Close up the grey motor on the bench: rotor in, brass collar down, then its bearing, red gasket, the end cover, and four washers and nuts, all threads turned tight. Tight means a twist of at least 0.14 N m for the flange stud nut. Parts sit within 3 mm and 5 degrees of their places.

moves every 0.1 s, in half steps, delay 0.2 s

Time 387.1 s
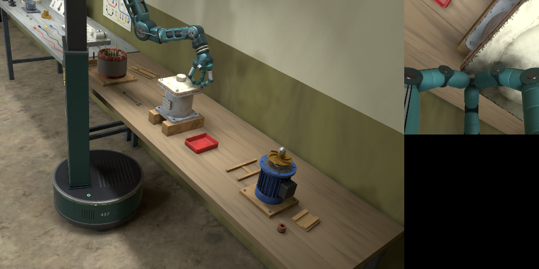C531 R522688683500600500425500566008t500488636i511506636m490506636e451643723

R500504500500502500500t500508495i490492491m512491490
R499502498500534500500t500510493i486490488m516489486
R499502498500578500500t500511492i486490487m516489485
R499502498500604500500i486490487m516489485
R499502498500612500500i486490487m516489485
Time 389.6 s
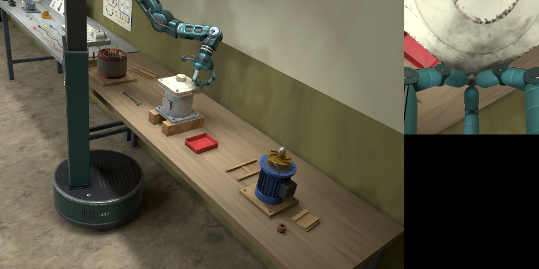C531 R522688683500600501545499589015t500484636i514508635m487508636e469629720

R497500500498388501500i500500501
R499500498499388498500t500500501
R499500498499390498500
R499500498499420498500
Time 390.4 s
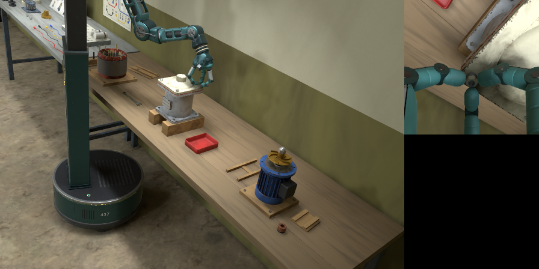C531 R522687683501600499425501567017t500483637i515508636m485508637e450643723

hold
R498500501500502500500t500504500i497499500m503498500
R498502501500512500500t500505500i496498500m504497500
R498502501501548502500t500505500i496498500
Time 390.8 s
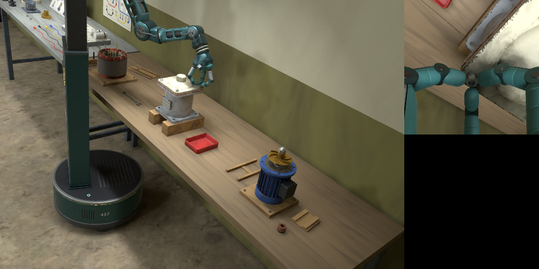C531 R522688683500600500425500567017t500483637i515508636m485508637e450643723

R500500500501588502500t500505500i496498500m505497500
R500500500500608500500t500500499i496498500m500500499
R500502500500610500500t500499499i496498500m500500499
R500502500500610500500t500504497i496497497m506497496
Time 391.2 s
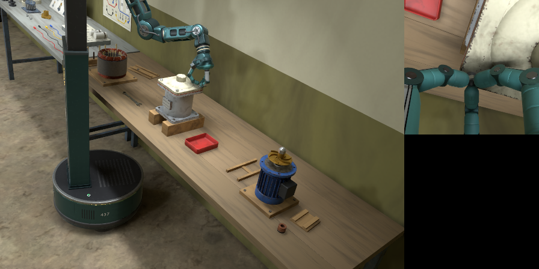C531 R522688683500600501462499593009t500488638i511506636m489506637e454641724

R502502499500610500500
R503502498500610500500t500505498m507496496
R502502499501610502500i496497496
R502502499501610502500t500505498i494497495m508495495
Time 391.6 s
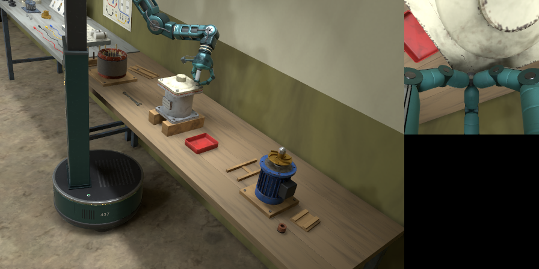C531 R522688683501600500533499594009t500487636i510506637m488507637e465633722

R502502499501602502500t500505497m508495494
R500502497500566500500i493496494
R499502498500526500500t500506497i492495494m509495494
Ri491495493m509494493
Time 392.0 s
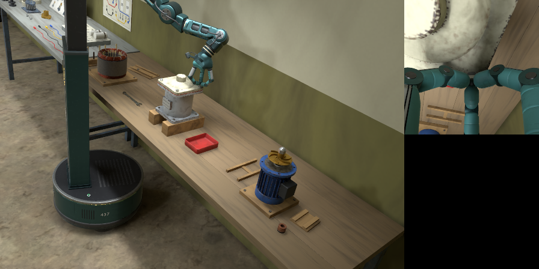C531 R522688683500600500593500536008t500488636i511506637m489506637e478617715

hold
Ri492495494m509495494
R500502500502496499500t500502499i497498498m503498498
R500502500502490499500t500499500i501500500m499500500
R500502500502456499500t500498500i501501500
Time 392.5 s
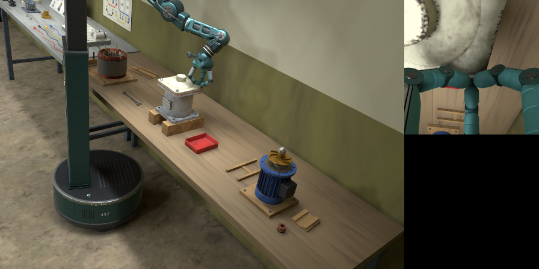C531 R522688683500600499595501531008t500488636i511506636m489506637e480613714

R500502500502418499500t500497500i502501500m498501500
R501502502502396499500t500497500i502501500m497502500
R500502500499390498500t500496500i504502500m496502500
R498500501499388498500
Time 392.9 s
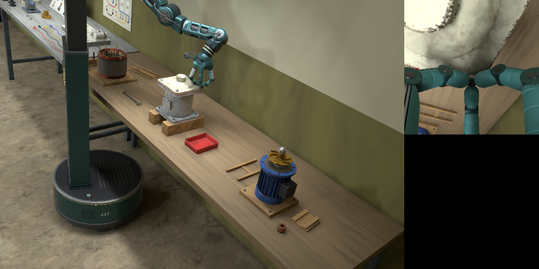C531 R522688683500600500581500559010t500487636i512507637m488507637e475621717

R498500501499388498500i502501500
R500500500499390498500
R499500498500390500500
R499500498500388500500
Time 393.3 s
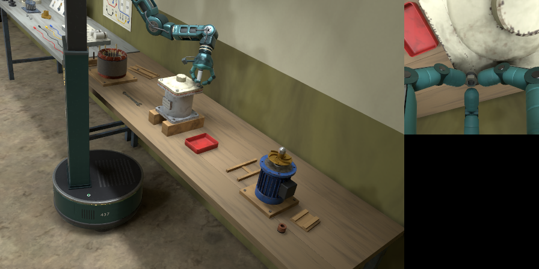C531 R522688683500600501511499599018t500483636i515509637m485509637e462636723

R499500498499392498500
R499500498499428498500
R499500498499470498500
R500500500
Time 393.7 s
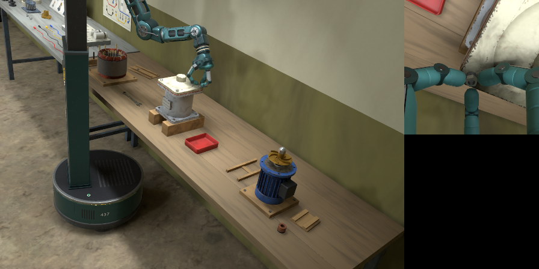C531 R522688683500600501435500576018t500483636i515509637m485509637e452642724

hold
hold
hold
R498500501500502500500t500505500i496498500m504498500
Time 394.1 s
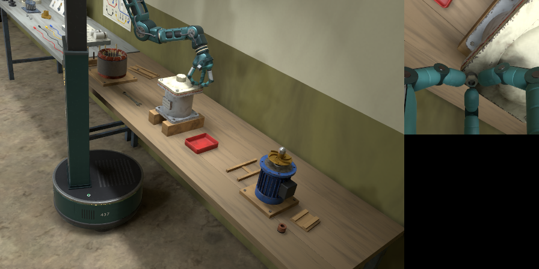C531 R522688683501600500425501566018t500483636i515509637m485509637e450643723

R498502501500512500500m505497500
R498502501501550502500t500505500i496497500
R500500500501588502500t500499500i495497500m505497500
R500502500501606502500t500499500m501500499
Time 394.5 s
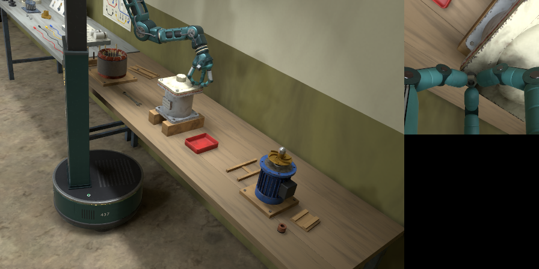C531 R522688683501600500428501569013t500486636i513507637m487507637e450643724

R500502500498610501500t500500499i499500500m501499499
R500502500498612501500t500504498i496498497m506497496
R502502499500612500500
R502502499500610500500m506496496
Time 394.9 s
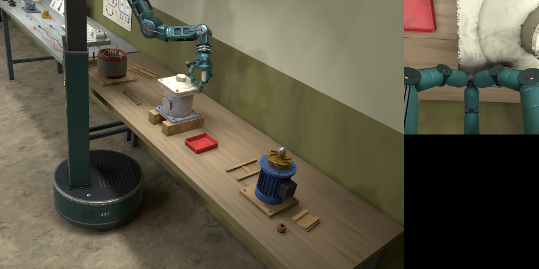C531 R522688683500600500492500600010t500486636i510506637m488507637e459638724

R502502499500610500500i496498496
R502502499501610502500t500504498i495497496m507496495
R500502497501602502500m508495494
R499500498500566500500t500505498i494496495m508495494
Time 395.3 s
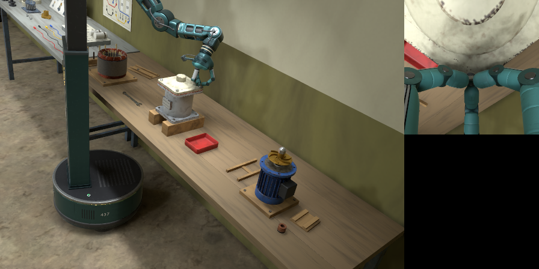C531 R522688683501600500560500580009t500487636i510506637m489507637e472626719

R499500498500526500500i493496495m509494494
Rt500505497i491495493m509494493
hold
Ri492495494m508495494
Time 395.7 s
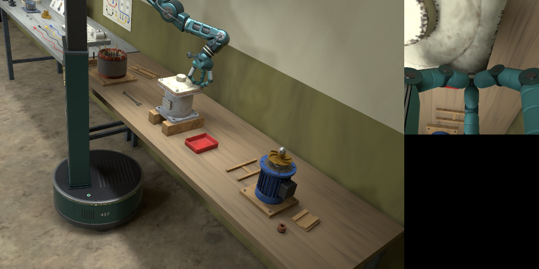C531 R522688683500600500595500531008t500488636i510506636m489506637e480614714

R497502500502498499500t500502499i497498498m503498498
R497502500502490499500t500499500i501500500m499500500
R500502500500456500500t500498500i501501500
R500502500500418500500t500497500i502501500m498501500
